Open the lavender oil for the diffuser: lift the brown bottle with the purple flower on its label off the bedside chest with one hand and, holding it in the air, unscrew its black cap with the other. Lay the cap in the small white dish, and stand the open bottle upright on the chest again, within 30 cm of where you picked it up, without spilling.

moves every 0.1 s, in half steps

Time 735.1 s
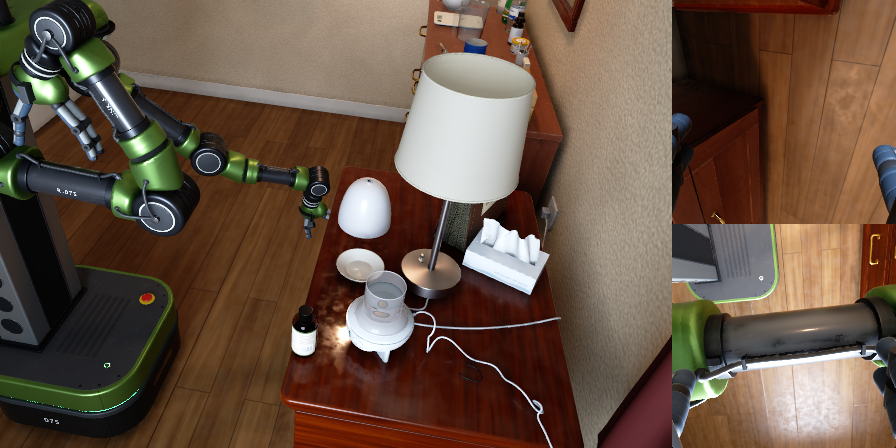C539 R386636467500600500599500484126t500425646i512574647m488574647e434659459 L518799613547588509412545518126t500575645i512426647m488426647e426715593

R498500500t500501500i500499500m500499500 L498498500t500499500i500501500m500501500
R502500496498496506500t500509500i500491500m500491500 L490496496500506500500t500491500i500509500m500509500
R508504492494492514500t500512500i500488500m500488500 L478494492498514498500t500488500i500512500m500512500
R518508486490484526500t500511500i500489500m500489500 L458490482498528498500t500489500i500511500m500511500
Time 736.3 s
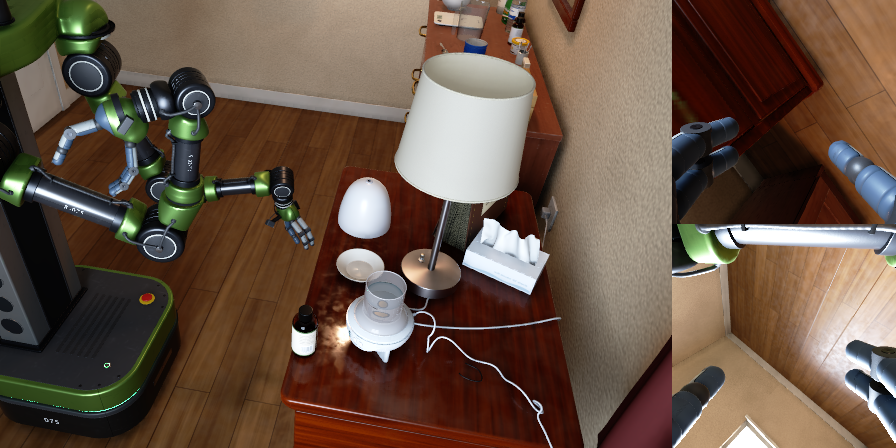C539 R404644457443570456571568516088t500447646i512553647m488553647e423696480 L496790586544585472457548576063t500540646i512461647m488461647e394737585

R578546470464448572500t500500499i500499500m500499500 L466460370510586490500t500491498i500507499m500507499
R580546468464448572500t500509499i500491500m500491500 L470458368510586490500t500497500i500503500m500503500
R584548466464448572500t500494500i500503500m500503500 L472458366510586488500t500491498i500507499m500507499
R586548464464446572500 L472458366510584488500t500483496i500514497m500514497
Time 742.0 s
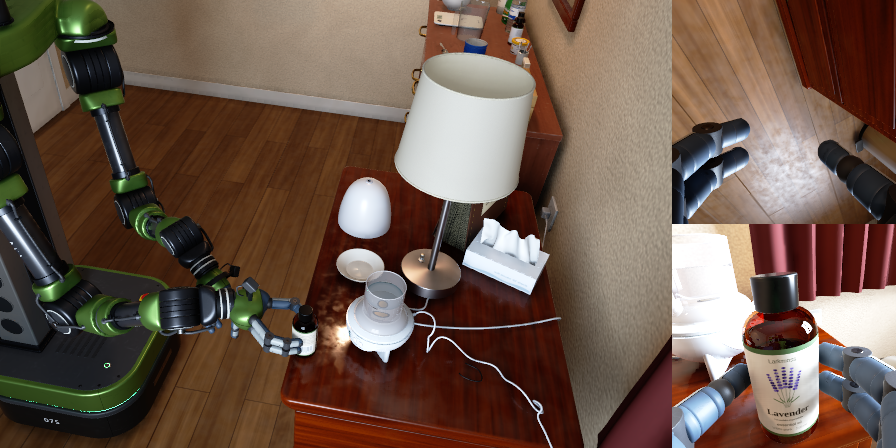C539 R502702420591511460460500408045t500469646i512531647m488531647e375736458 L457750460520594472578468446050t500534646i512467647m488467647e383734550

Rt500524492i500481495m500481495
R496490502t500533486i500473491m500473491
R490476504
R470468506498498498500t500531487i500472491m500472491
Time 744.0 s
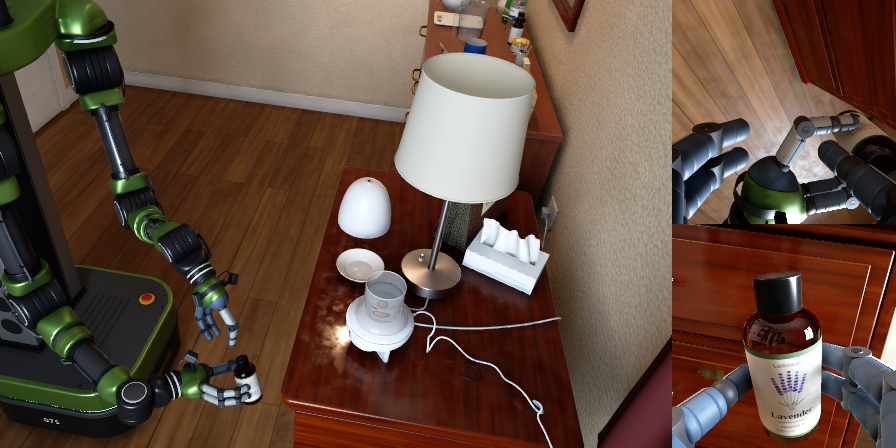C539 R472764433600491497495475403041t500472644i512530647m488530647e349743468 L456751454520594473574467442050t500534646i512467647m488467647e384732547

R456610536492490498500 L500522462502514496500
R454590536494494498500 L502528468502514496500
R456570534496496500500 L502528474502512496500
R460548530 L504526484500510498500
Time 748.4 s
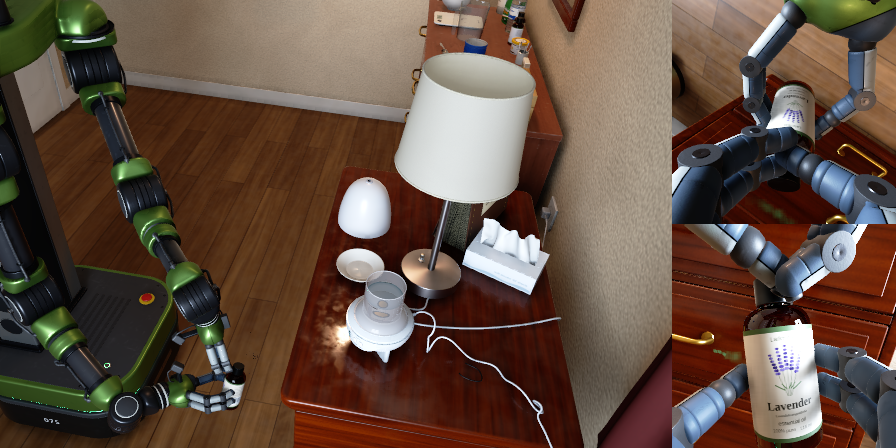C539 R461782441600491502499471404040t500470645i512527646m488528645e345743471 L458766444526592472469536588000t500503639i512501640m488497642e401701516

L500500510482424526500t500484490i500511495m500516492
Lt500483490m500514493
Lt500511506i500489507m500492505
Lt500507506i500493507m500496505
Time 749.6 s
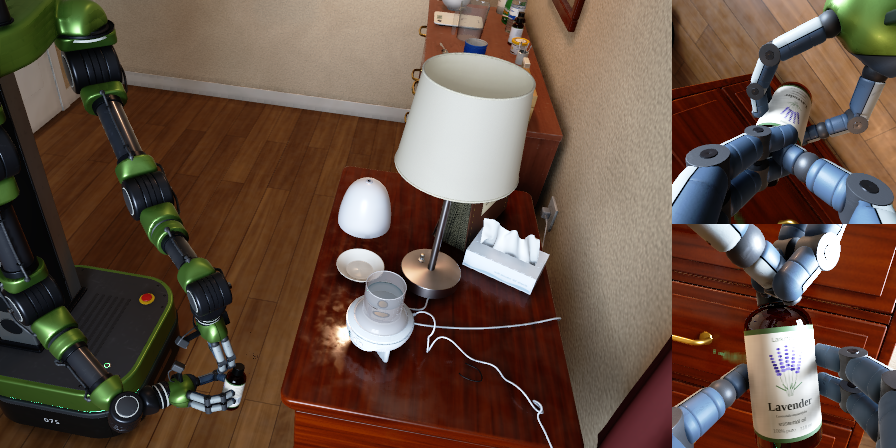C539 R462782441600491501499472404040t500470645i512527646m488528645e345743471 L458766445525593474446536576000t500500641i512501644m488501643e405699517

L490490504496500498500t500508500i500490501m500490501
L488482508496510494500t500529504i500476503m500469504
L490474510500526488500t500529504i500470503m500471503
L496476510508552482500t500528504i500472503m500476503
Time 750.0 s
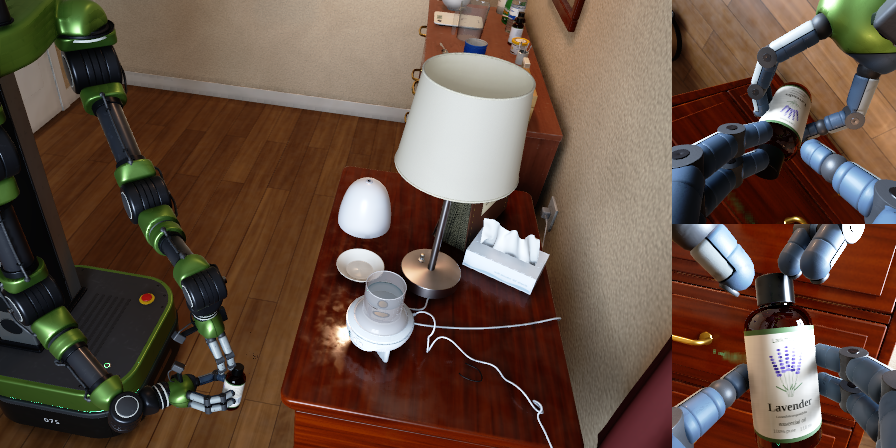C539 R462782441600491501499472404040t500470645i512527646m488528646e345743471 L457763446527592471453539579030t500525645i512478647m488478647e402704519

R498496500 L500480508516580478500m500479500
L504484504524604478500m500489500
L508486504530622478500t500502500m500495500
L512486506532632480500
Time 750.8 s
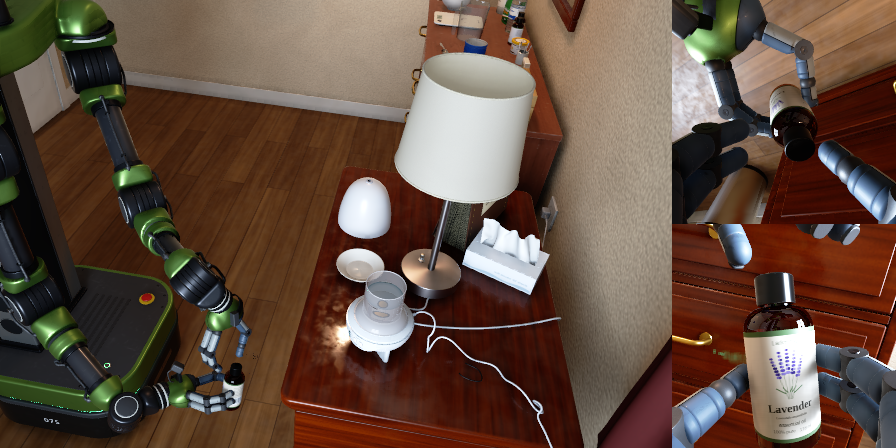C539 R461782441600491501499472404040t500470645i512527645m488528646e345743471 L461759447502595470575518564050t500534645i512467646m488466647e398711523

L528492508500634490500
L530494506494620494500
L530496506490604498500
L530496504488582500500
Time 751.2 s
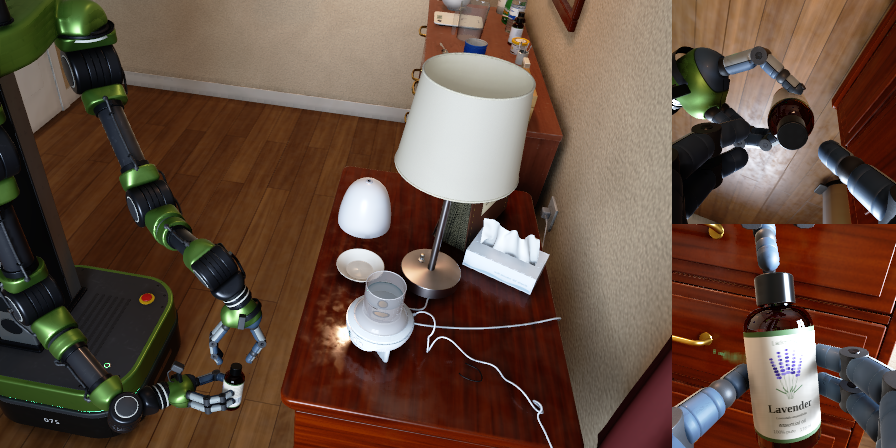C539 R461781441600491501499472404040t500470645i512527645m488528646e345743471 L465759447485595472598517505050t500534645i512467646m488467647e401714529

L528498504488562502500
L522498502490542504500
L516498502492528504500
L510498502496516504500
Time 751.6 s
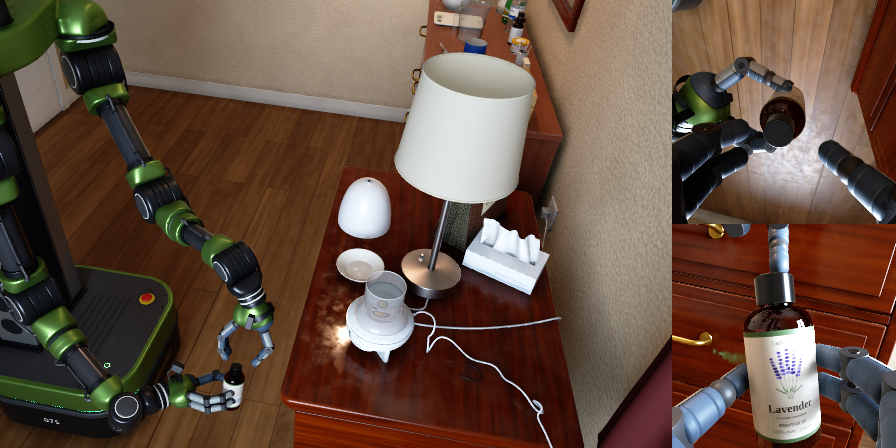C539 R461782441600491501499472404040t500470645i512527645m488528646e345743471 L468759447476593472596518480050t500534645i512467646m488467647e406712531

hold
hold
hold
Rt500532487i500476492m500476492
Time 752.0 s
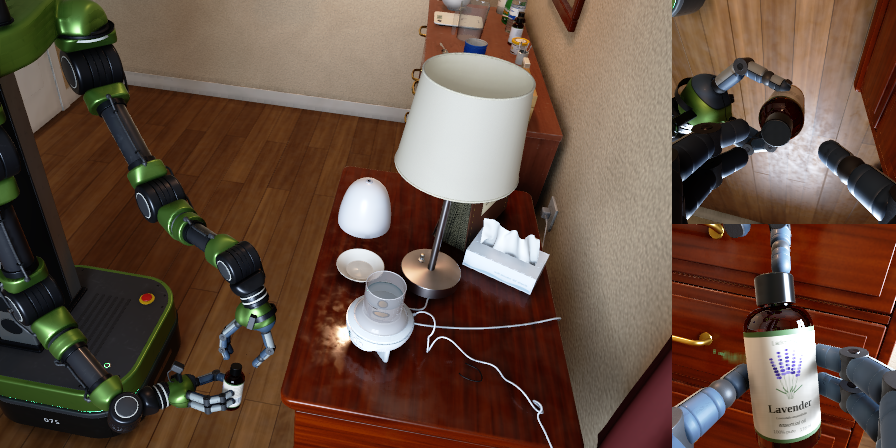C539 R461781441600491501499472404040t500470645i512527645m488528646e345743471 L469759447475593472596519478050t500534645i512467646m488467647e407711530

hold
L496502502498500498500t500494500i500505500m500506500
L488514498498498494500t500488500i500511500m500512500
L480526496500496490500t500488500i500511500m500512500
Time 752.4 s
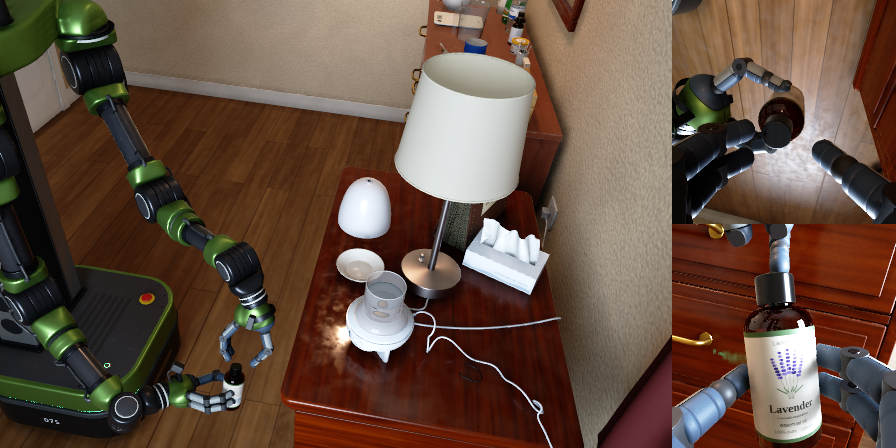C539 R461782441600491501499472404040t500471645i512528646m488528646e345743471 L468760447477593471596517478037t500527645i512473646m488473647e407712531

L478534492500494486500t500488500i500511500m500512500
L480534492500494486500t500496500i500508500
L484528492500496488500t500491497i500507498m500508498
L490520494t500499500i500503500m500501500
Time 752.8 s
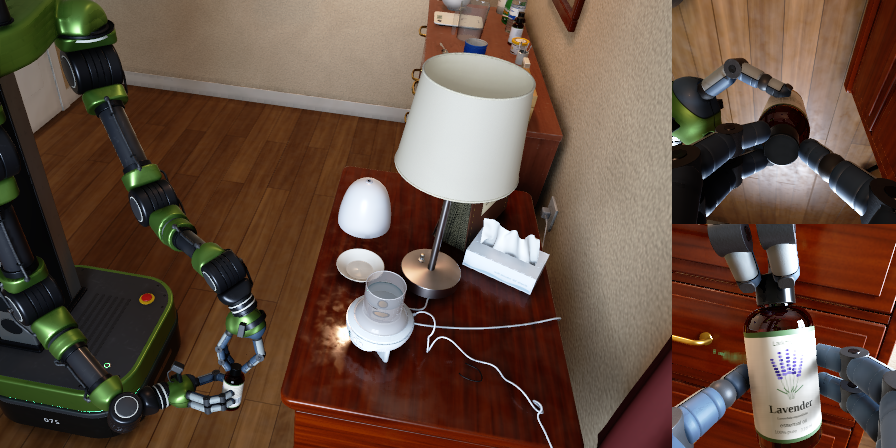C539 R461782441600491501499472404040t500471645i512528646m488528646e345743471 L466765446484594471598511481020t500519645i512482646m488482646e402715532

L492514498500498496500t500497499m500503499
Lt500486495i500510497m500513496
L496504500500500498500t500474487i500520492m500522491
Lt500471484i500523490m500525489
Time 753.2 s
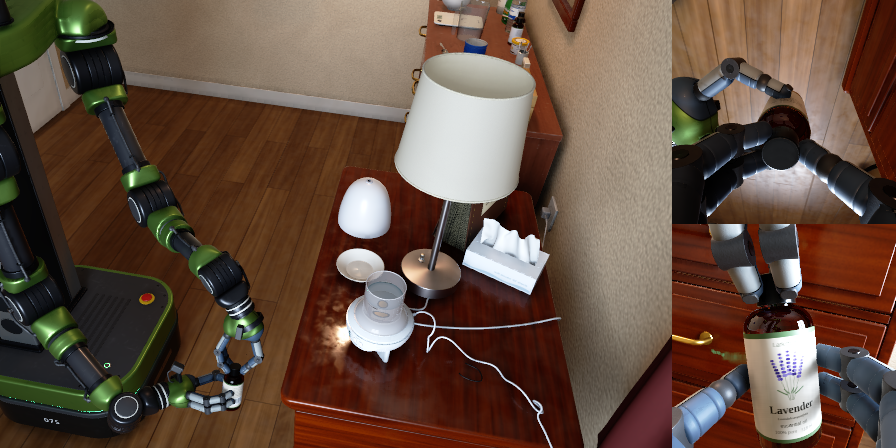C539 R461782441600491501499472404040t500471645i512528645m488528646e345743471 L465766445485594471598509481017t500517644i512483646m488483646e401716532

Lt500472485
Li500523490
hold
L498500502500500498500
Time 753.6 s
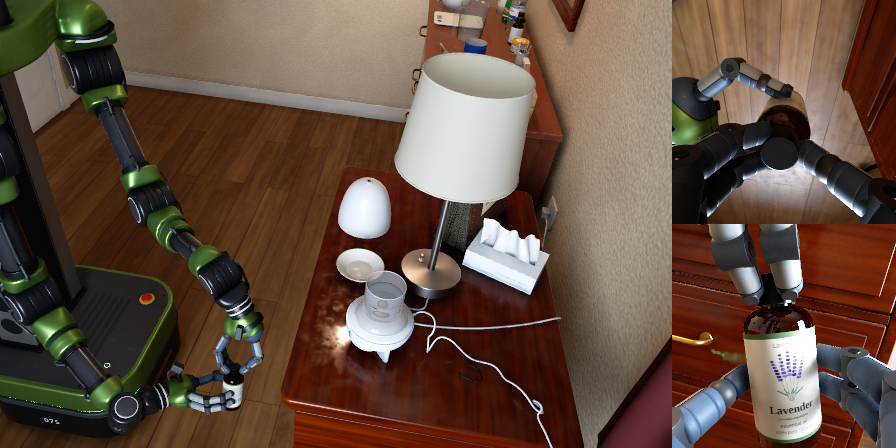C539 R461782441600491501499472404040t500471645i512528645m488528646e345743471 L465766445486595471598509481016t500516643i512483646m488483646e401716532

L494500502500498492500
L486500502500494482500
L478500502500490470500
L470502502502488460500
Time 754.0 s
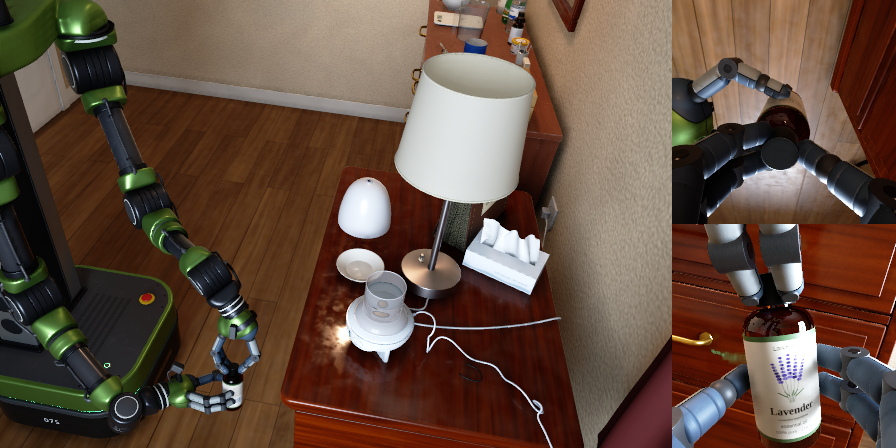C539 R461782441600491501499472404040t500471644i512528645m488528646e345743471 L464766445496595470599499485016t500516643i512483646m488483646e397719533

L466502502502486456500
L466504500502486454500
L470504500500488460500
L478504500500492470500
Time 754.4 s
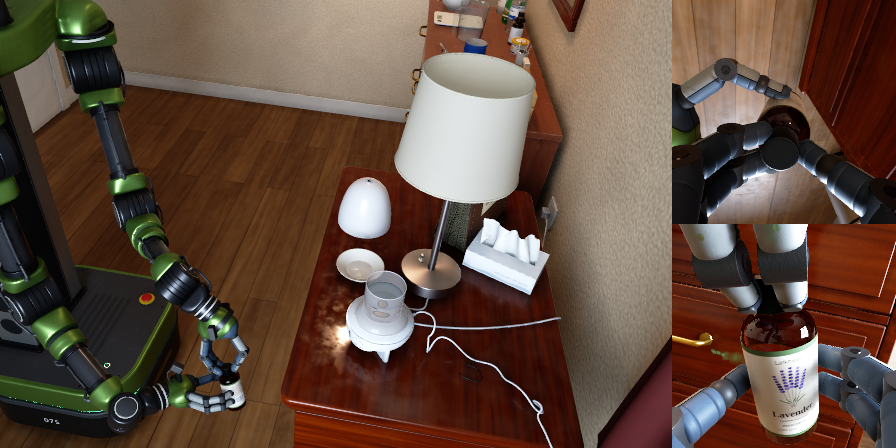C539 R461782441600490501499472404040t500471645i512528645m488528646e345743471 L460766445520594472597477492016t500516643i512483646m488483646e388725536

L490502500500498488500
L500502502500502502500
L504500502500502508500
Lt500474487i500524489
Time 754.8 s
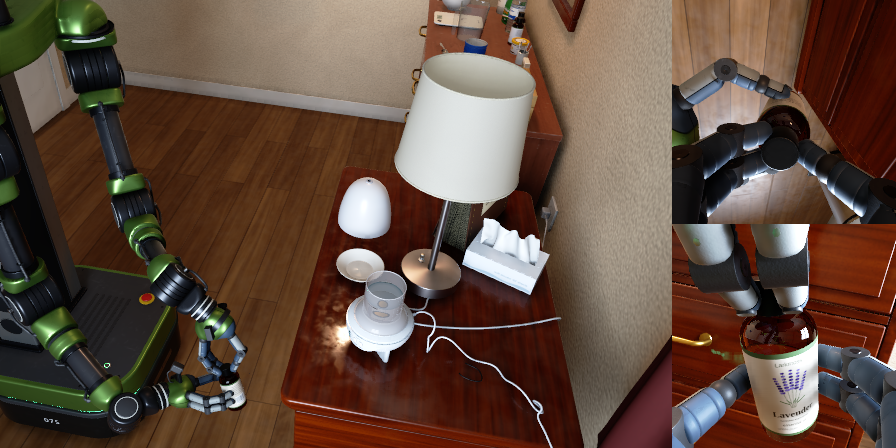C539 R461782441600490501498472404040t500471644i512528645m488528646e345743471 L459766445521594472597476492016t500516643i512483646m488483646e386726536

hold
hold
L498502502498490502500
L498502502496478506500
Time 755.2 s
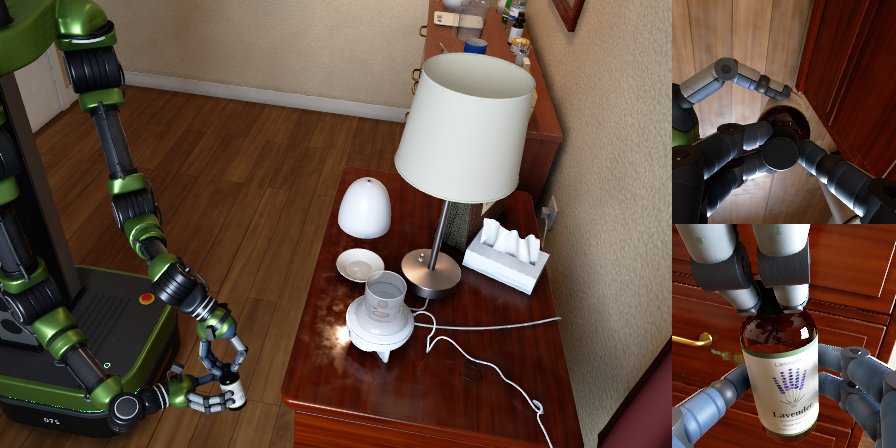C539 R461782441600490501499472404040t500471644i512528645m488528646e345743471 L460766445521594472597477494016t500516644i512483646m488483646e387726536

L498502502492458512500
L498500500488438520500
Rt500531488m500474491 L498500500480412528500
L498500502476388534500
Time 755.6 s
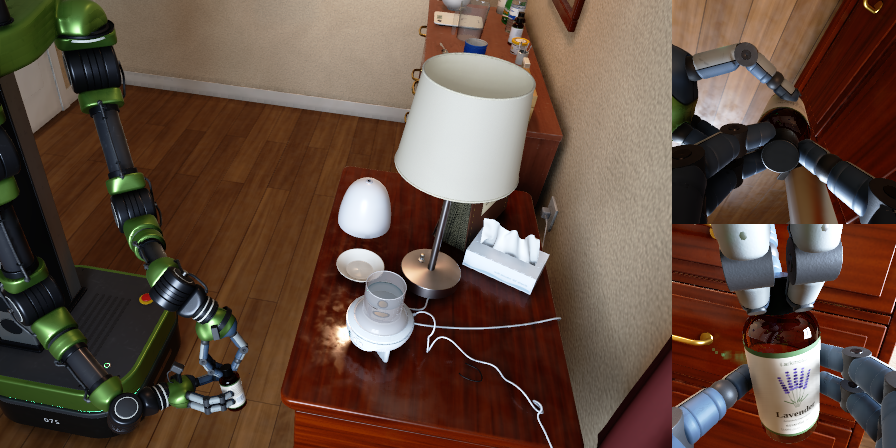C539 R461782441600491502499472404040t500472644i512529646m488529647e345743471 L459766445520594471595489528015t500517644i512486645m488483646e388723532

L498500502474374538500i500520491m500525489
L498498502474368538500
Rt500528490i500472491m500472489 L498498502478384534500
L498498502482406528500
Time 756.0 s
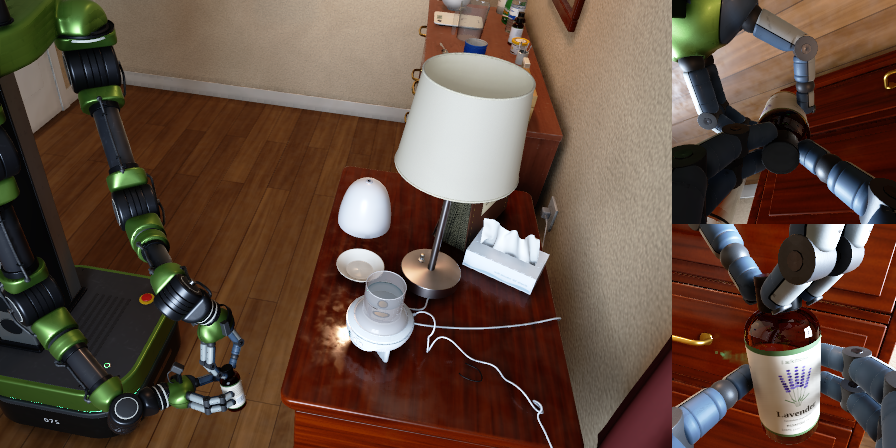C539 R461782440600491502499472404040t500473644i512530646m488529647e345743471 L459766445520594471557512581015t500517644i512487645m488482646e394713523

L498498504490440518500
hold
Lt500474487i500517492
hold
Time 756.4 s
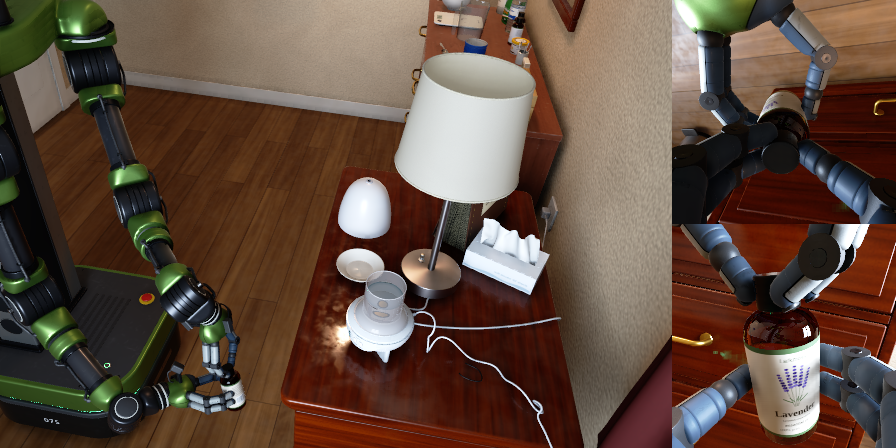C539 R461782441600491502499472404040t500472644i512529646m488529646e345743471 L459766445521594472540518590015t500517644i512487645m488482646e397708520

hold
hold
L498500500496480506500
L498500500490458512500
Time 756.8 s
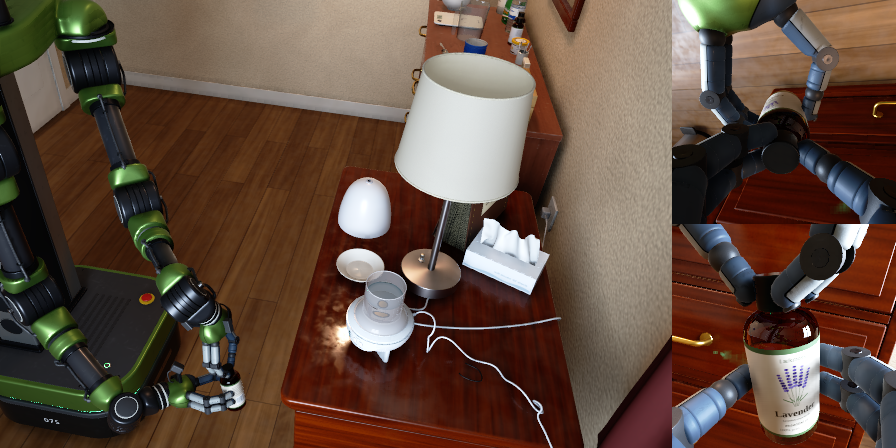C539 R461782441600491502499472404040t500472644i512529646m488529646e345743471 L459766445521594472536520591015t500517644i512487645m488482646e397707519

L498498500484430522500
L498498500480408528500
L498498500476386536500
L500498500474372540500
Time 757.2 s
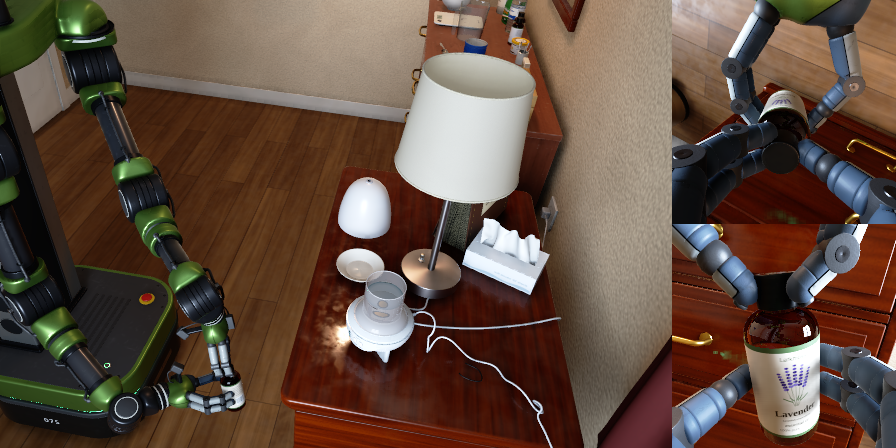C539 R461782441600491501499472404040t500472644i512529646m488529646e345743471 L459766445521593471484532593015t500517644i512487645m488482646e402701517

L500498500472364542500
L500496500470360544500
L498496500470360544500
L500498502468358544500
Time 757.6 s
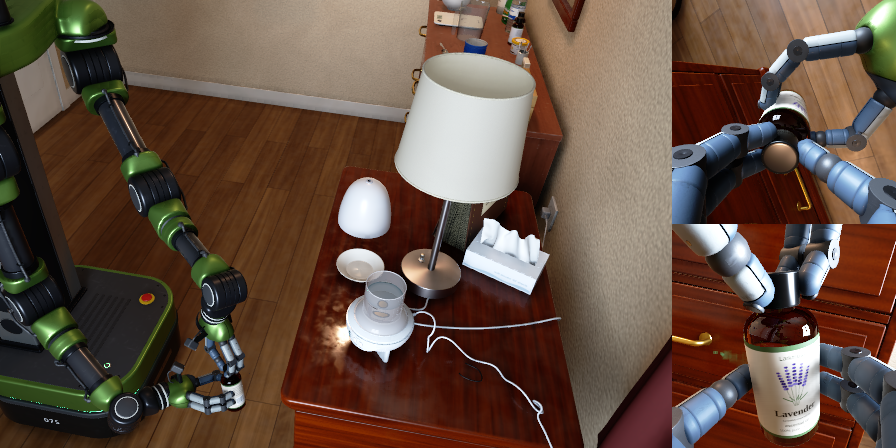C539 R461782441600491501499472404040t500472644i512529646m488529646e345743471 L460766444522594472420533549015t500517644i512487645m488482646e408697518

L500498502468358546500
L500498502468358544500
L500498504468358544500
L500498504466360544500
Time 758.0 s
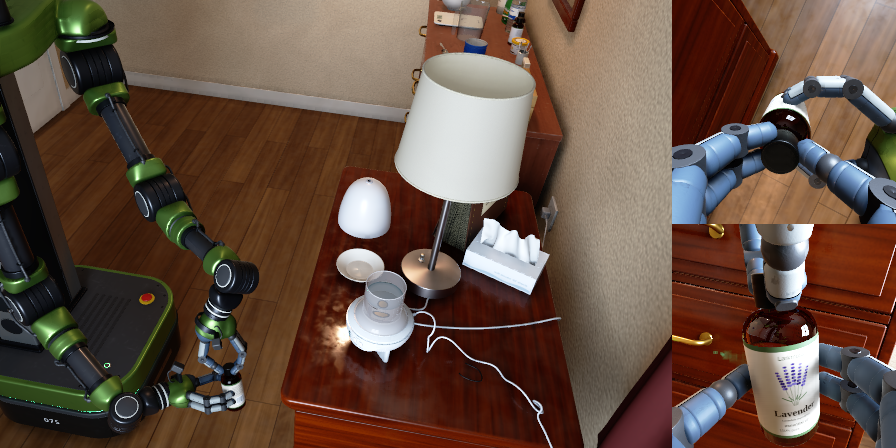C539 R461782441600491502499472404040t500472644i512528646m488528646e345743471 L460766445522594473405514473015t500516644i512486645m488482646e408707527

L500500504466358544500
L500500504466358544500
L498500504466358542500
L498500506466358542500
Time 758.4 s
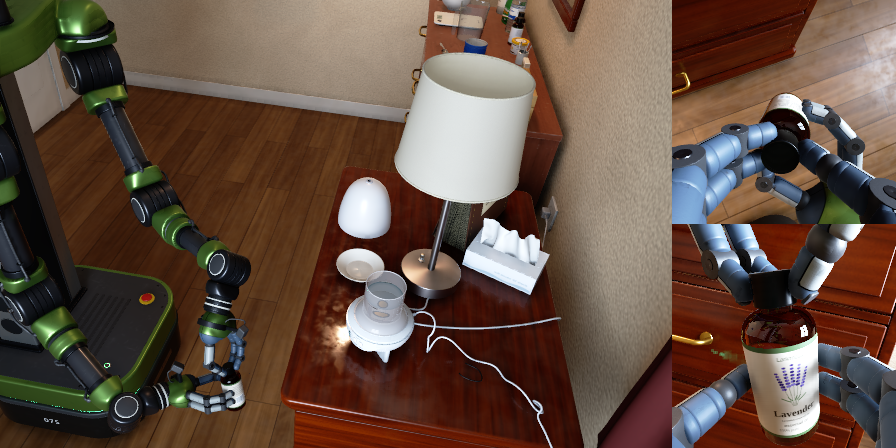C539 R461782441600491502499471404040t500471644i512528646m488528646e345743471 L460766445520594474451486414015t500517644i512486645m488482646e401720537

L498500506468362540500
Rt500531489i500475492 L498500504468368538500
L498500502472384532500
L498500502476404526500
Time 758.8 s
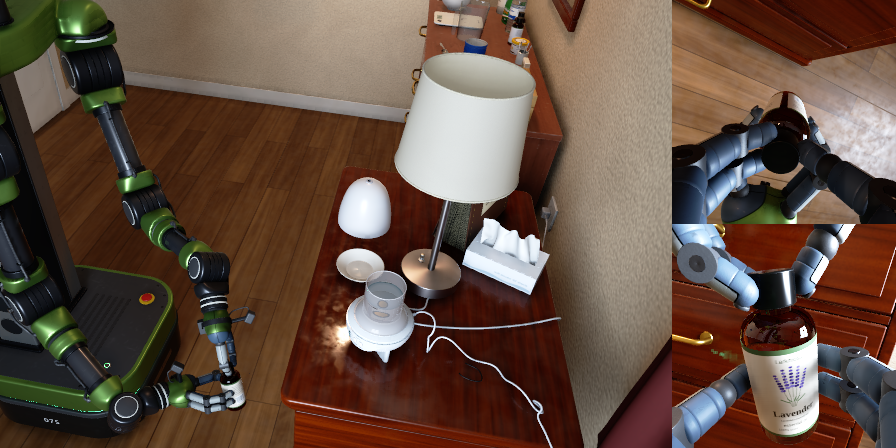C539 R461782441600491502499471404040t500471645i512528646m488528646e345743471 L460766445519595473522469407015t500517644i512486645m488482646e392728543

L498498502482434516500
hold
hold
Lt500475488m500526488
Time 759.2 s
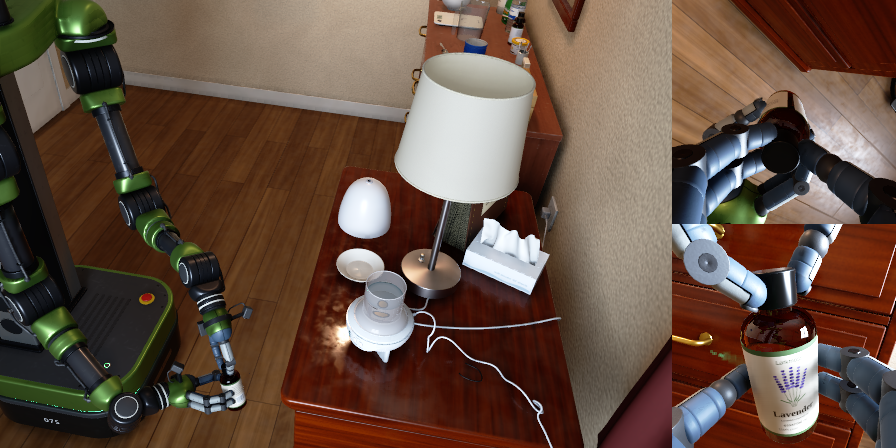C539 R461782441600490502499471404040t500471645i512528646m488528646e345743471 L460765445520594472543466416015t500517644i512486645m488482646e389729544

hold
hold
Lt500484494i500511496m500516494
L498498502t500497499i500502499m500503499
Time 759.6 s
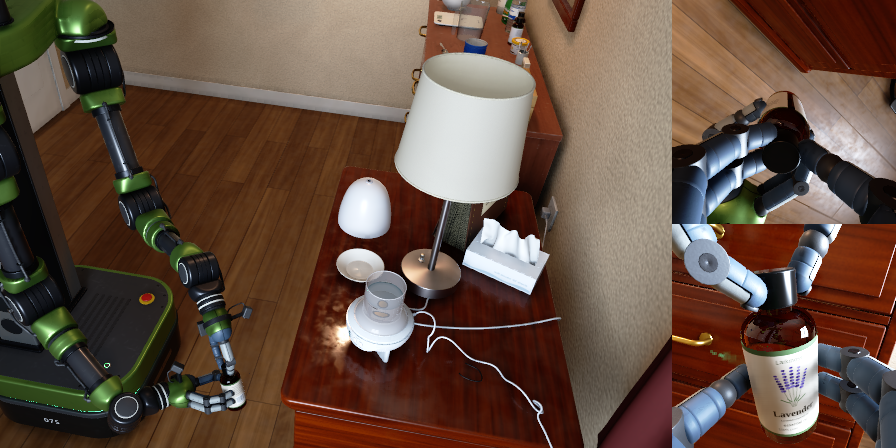C539 R461782441600490502499471404040t500471645i512528646m488528646e345743471 L460765446520594472543466416016t500517644i512486645m488483646e389729544

L498498502500504498500t500501500i500499500m500499500
L498498502502514496500t500502499i500497500m500497500
L500498502508538488500t500502499i500496500m500496500
L498498502514566480500t500504499i500493500m500494500
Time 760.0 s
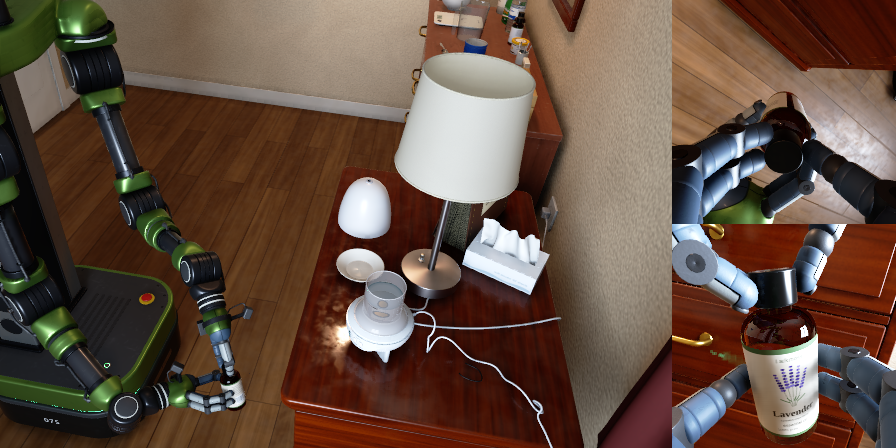C539 R461781441600490501499472404040t500471645i512528646m488528646e345743471 L460765446520594472533467412023t500521644i512483645m488479646e389729544

R500498502 L498498500522596470500t500506501i500492501
L498498500526618464500t500506501i500493501
L500496500526632460500t500505501
L500494498526638460500t500501501m500499501
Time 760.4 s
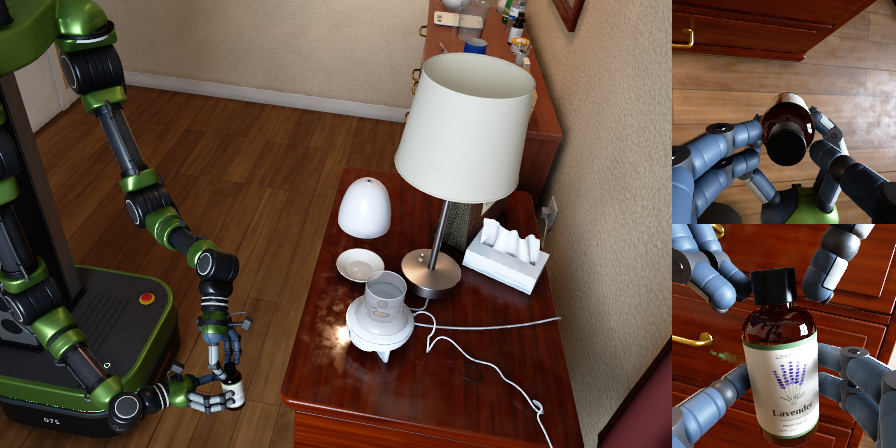C539 R461782441600491501499472404040t500471645i512528646m488528646e345743471 L460766446521594474469481407035t500528645i512476646m488475646e395726542

L500494498526640460500
L498494498528642460500i500499501
L498494500530640460500t500499500
L498494502530640460500
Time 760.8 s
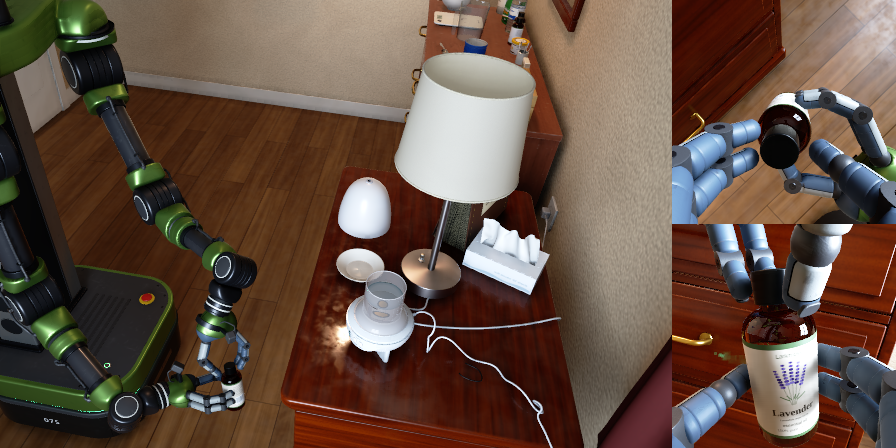C539 R461782441600491501499472404040t500471645i512528646m488528646e345743471 L460766445521594472411507455035t500527646i512475647m488475647e404716534

L496494502530640460500
L496496502530640460500
L496496500532640460500
L496496500532638460500
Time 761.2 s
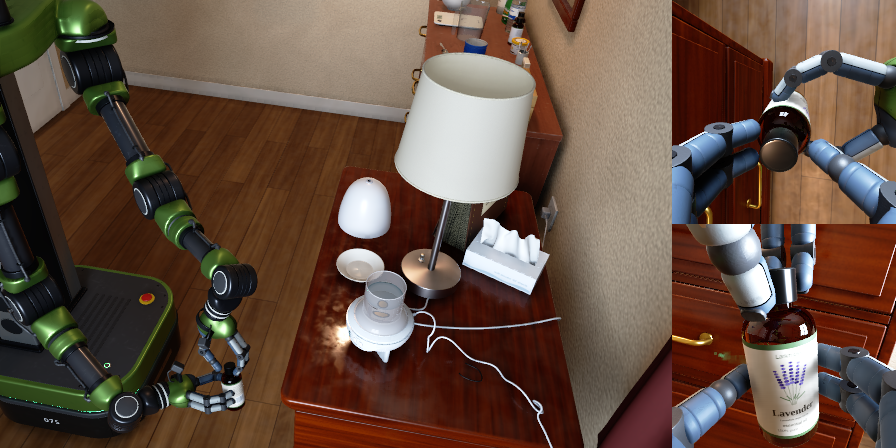C539 R461782441600491501499472404040t500471645i512528646m488528646e345743471 L460766445521593471410530531035t500527645i512475647m488475647e409703524

L496496502532638460500
L494496502530634462500
L494496502526612468500
L496496502520582476500
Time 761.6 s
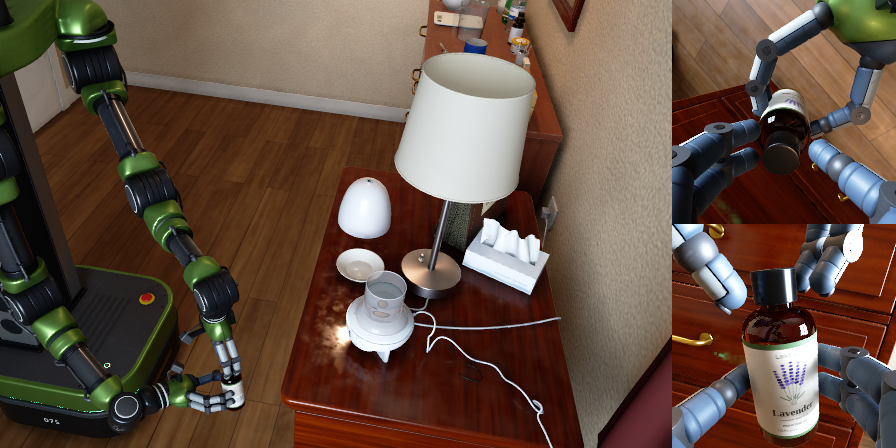C539 R461782441600491501499472404040t500471645i512528646m488528646e345743471 L460765445520594471458534584035t500527645i512475647m488475647e407696517

L496498504512548486500
L498498502506522492500
L498498502
hold
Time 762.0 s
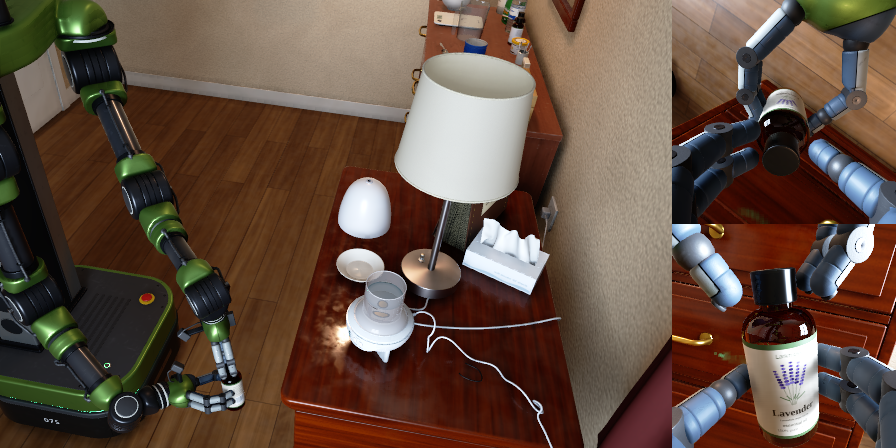C539 R461782441600491501499472404040t500471645i512528646m488528646e345743471 L460765445520594472472533590035t500527645i512475647m488475647e405697516

hold
hold
L504498502t500492500i500509500m500509500
L506500504t500497499i500503499m500503499
L508498504t500487496i500511497m500511497
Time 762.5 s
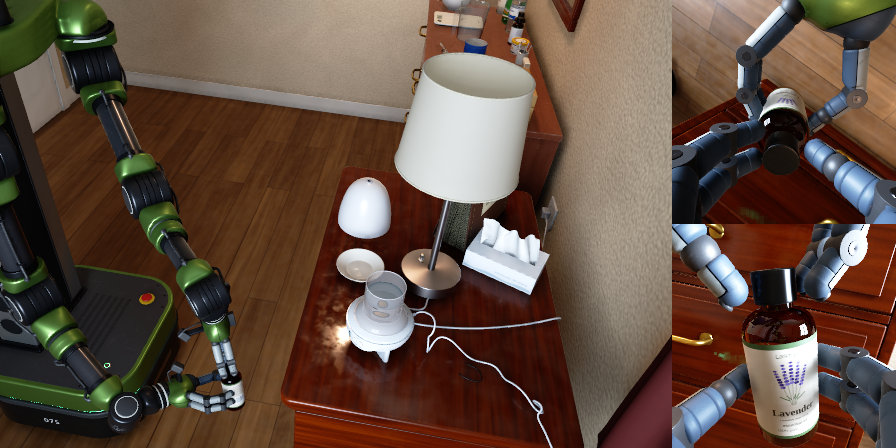C539 R461782441600491501499472404040t500471645i512528646m488528646e345743471 L460765446520594472472532590026t500522645i512479647m488479647e405697516

Lt500495500i500505500m500506500
Lt500497501i500503501m500504501
L498498502t500500501i500500501m500501500
Lt500487494i500509496m500511495
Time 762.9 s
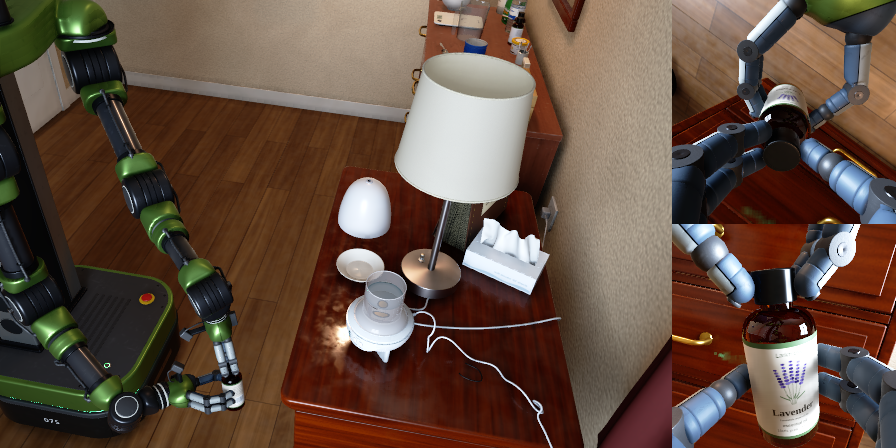C539 R461782441600491501499472404040t500471645i512528646m488528646e345743471 L461765446520594472472533590021t500520646i512483647m488481647e405697516

Lt500476488i500517492m500519491
Lt500474486i500519491m500521490
L498498502498496500500t500475486i500519491m500522490
L498498502494480506500t500475487i500519492m500523490
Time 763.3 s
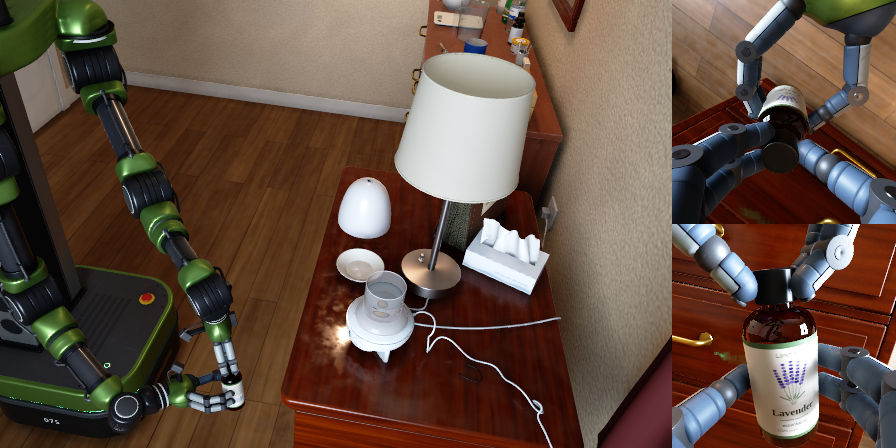C539 R461782441600491501499472404040t500471645i512528646m488528646e345743471 L461766446520594472472533590016t500516643i512485645m488482646e405697516

L500496502490456514500i500520491
L500496502482422524500
L500496502478394532500m500524489
L500496504474376538500
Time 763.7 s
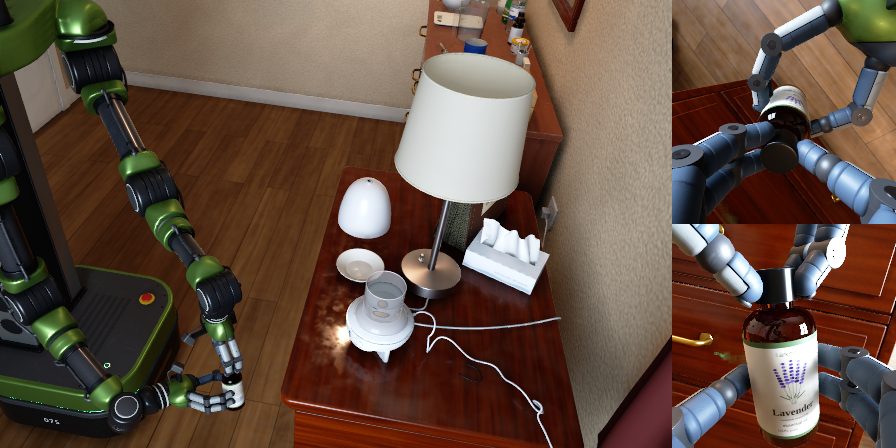C539 R461782441600491501499472404040t500471645i512528646m488528646e345743471 L461766446521594472441535572016t500516643i512485645m488482646e408696517

L498496504472368540500
L498496504470364542500
L498496504470364542500
L498496504468362542500
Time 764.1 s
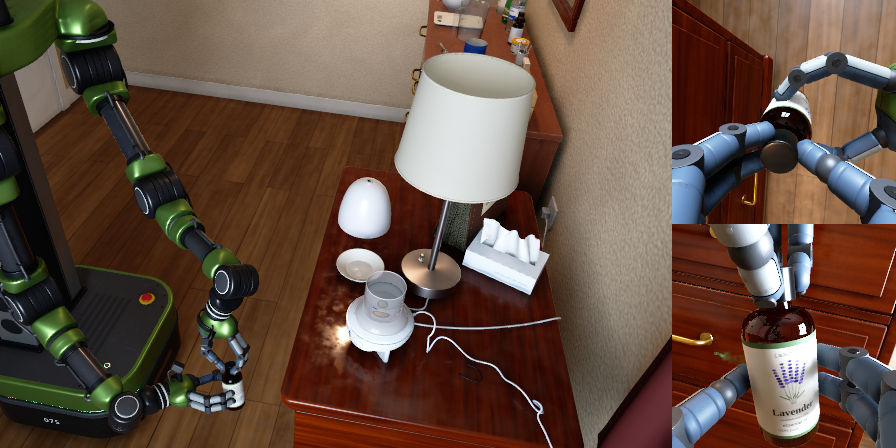C539 R461782441600491502499471404040t500471645i512528646m488528646e345743471 L461765446521594473403524508016t500516643i512485645m488482646e409703525

L498496504468362542500
Rm500475491 L498496504468362542500
L498496506468362542500
L498496506468364540500
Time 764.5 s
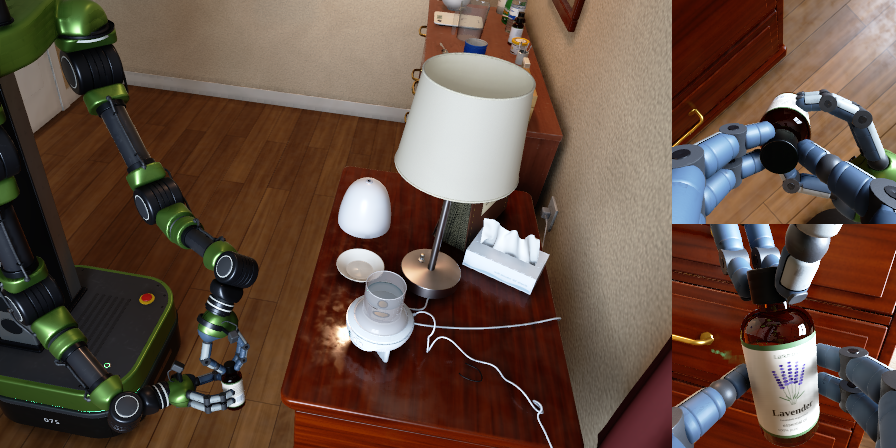C539 R461782441600491502499471404040t500471645i512527646m488528646e345743471 L461765446520594473423499436016t500516643i512485645m488482646e404717535

L498496506468362540500
L498496504468362538500
L498496504468364538500
L498494502470372536500
